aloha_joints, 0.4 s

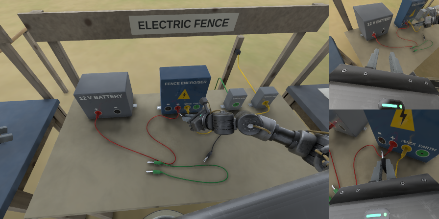R joints 22 51 -46 119 -25 -41 -112, 526 -229 93, 69 37 -62, 47 -88 0, 12. L joints 72 92 -75 124 -34 16 -103, 459 374 299, 50 -65 -57, -79 -61 0, 30. Torso joints 839. Base. Camera 125 -19 681, 62 -16 -77, -25 -97 0
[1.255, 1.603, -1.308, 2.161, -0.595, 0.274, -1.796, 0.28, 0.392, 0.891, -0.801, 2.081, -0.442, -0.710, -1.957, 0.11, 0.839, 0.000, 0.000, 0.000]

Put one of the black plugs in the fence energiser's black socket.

[1.255, 1.603, -1.309, 2.161, -0.594, 0.274, -1.796, 0.28, 0.377, 0.671, -0.850, 2.083, -0.131, -1.125, -2.112, 0.00, 0.840, 0.000, 0.000, 0.000]
